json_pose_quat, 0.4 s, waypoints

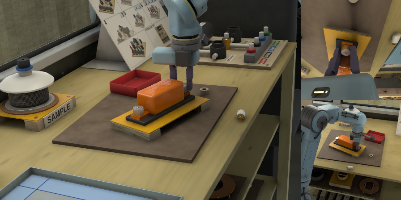R 500 -194 925, 1 0 -100, -99 -15 -1, 26. Camera 96 807 1331, 42 -83 -38, -90 -43 -6
{"arm": {"position": [0.500, -0.194, 0.925], "rotation": [0.003, -0.757, 0.654, -0.003], "gripper": 0.026}}

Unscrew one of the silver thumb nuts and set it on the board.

{"arm": {"position": [0.500, -0.184, 0.925], "rotation": [0.002, -0.441, 0.897, -0.004], "gripper": 0.038}}
